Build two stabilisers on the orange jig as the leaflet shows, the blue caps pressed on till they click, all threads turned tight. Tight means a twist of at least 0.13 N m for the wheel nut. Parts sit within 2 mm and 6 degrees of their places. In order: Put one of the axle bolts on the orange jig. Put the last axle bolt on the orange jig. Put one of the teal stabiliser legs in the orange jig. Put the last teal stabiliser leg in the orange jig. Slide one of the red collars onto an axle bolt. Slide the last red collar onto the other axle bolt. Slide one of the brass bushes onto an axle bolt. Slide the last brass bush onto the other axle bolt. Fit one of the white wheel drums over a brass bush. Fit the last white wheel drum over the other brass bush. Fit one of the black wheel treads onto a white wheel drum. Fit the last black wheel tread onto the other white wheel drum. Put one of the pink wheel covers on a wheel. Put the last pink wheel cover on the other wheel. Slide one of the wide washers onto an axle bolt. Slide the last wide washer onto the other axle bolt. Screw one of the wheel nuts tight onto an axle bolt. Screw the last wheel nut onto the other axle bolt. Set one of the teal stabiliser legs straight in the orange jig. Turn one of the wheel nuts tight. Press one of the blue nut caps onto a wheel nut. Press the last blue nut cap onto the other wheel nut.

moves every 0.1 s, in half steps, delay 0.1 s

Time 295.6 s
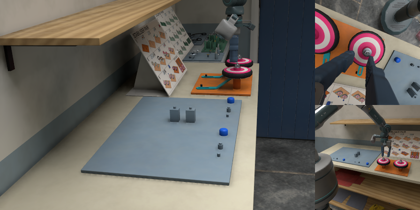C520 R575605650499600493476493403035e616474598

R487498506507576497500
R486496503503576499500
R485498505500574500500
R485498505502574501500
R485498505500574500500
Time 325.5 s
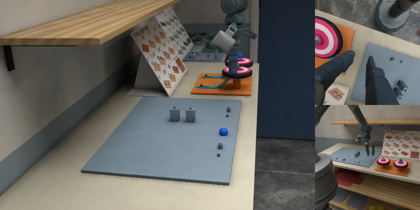C520 R568607610500600500478500403035e608462579

R470516381
R470518381
R472520382
R472522382
R470520381
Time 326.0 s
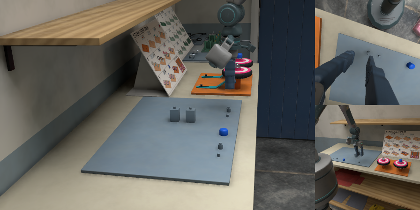C520 R561612581500600500477500403035e598461564

R470522381
R470522381
R472526382
R471526383
R472526389
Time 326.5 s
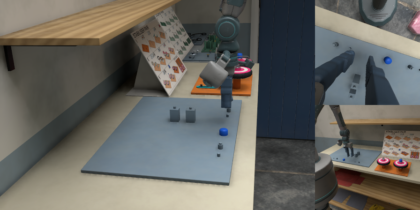C520 R554618552501600500478500403035e588464546

R474526397
R480526420
R488524445
R493512474
hold
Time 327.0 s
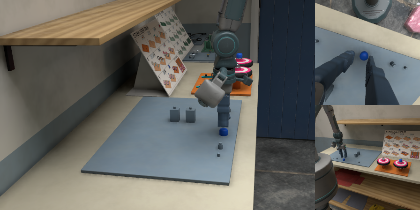C520 R549625532500600500478501403035e582470531

R500498500
hold
hold
hold
R503518499
R504536500499500502500
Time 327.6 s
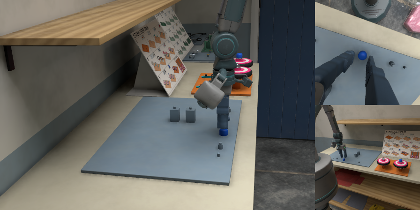C520 R548625531500600500478500403035e581471531

R503538502
R502524504
hold
hold
hold
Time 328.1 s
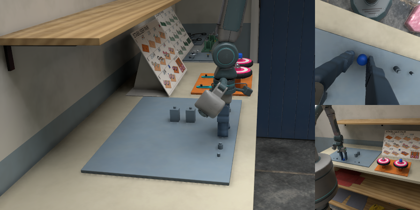C520 R548633532500600499478499403035e578477531

R503498499500500500465
hold
hold
hold
hold
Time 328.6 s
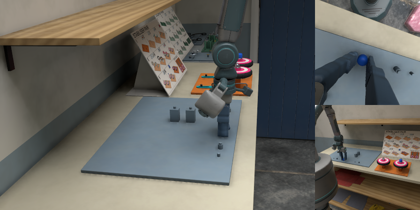C520 R548633532500600499478499403026e578477531

hold
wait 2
R506482516
R512464534
R520454565
R528458589
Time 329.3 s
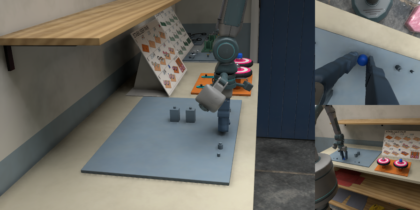C520 R549628536499600499478499403025e579474534

R530464605
R531466606
R531468606
R533468607
R533470607
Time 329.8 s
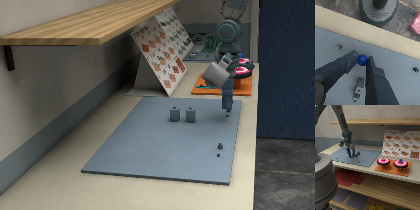C520 R556620562499600498478498403025e588466551

R533470607
R531470606
R530470608
R532472609
R532474609
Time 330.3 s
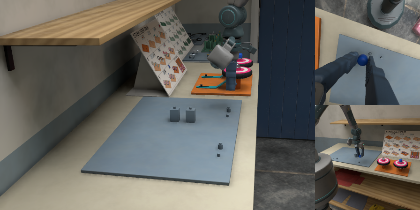C520 R564613589499600498478498403025e599462567

R533474607
R531474606
R533476607
R532476609
R532478609
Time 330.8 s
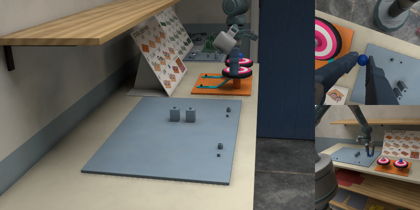C520 R571607617499600498478498403025e609462580

R531480606
R530484601
R528488592
R523494572
R516500549
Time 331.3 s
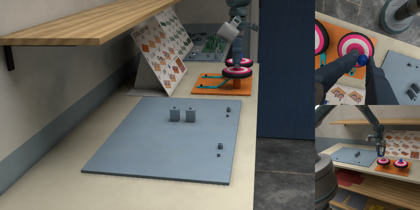C520 R578604642499600498478498402025e616467592

R509502523
R503500507
hold
hold
hold
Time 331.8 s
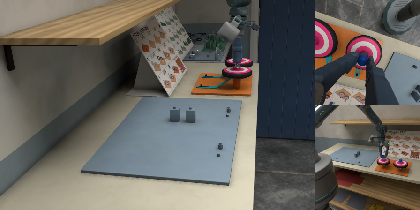C520 R579605647499600499478498403025e617469595

R501504498
R502510497
R502516497
R504516498
R503516499
R503516499
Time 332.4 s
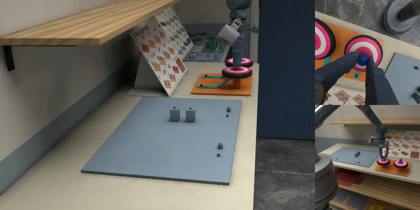C520 R579608647499600498478498403025e616471596

R501518498
R502524497
R502526497
hold
hold
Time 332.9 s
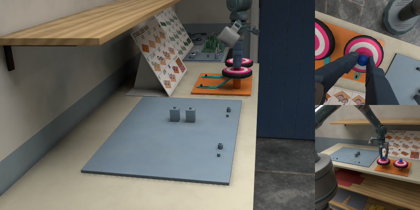C520 R579609647499600500478499403025e616472597

R501510498
R502500497497498501510
R501496498
hold
hold
R504494498
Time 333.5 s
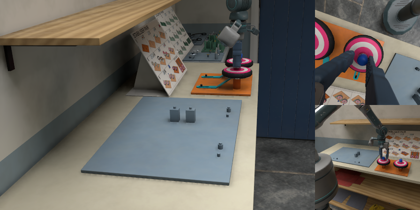C520 R579609647499600498479498402035e616472597

R503488495
R504478493
R510458492
R516440494
R523426494
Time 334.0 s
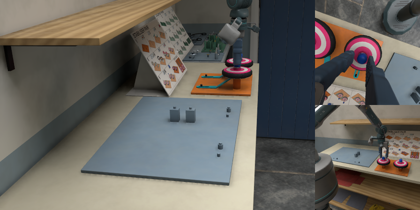C520 R579605646499600498479498402035e617469595

R527426491
R524438492
R519456493
R509476497
hold
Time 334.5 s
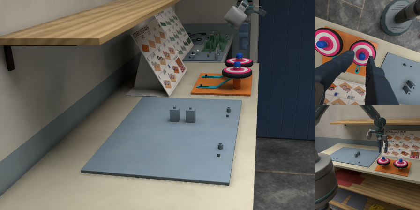C520 R584590645498600499479498402035e624459589

hold
hold
hold
hold
hold
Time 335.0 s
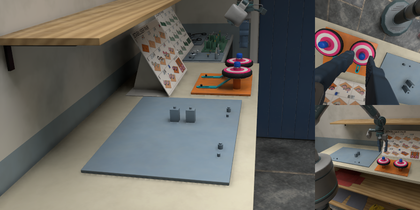C520 R584589645499600498479498402035e624458589

hold
hold
hold
hold
hold
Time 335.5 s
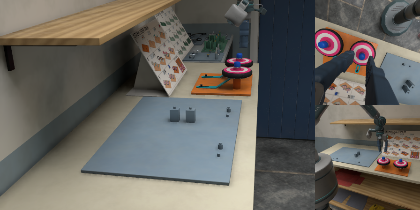C520 R584589645499600498479498402035e624458589

done
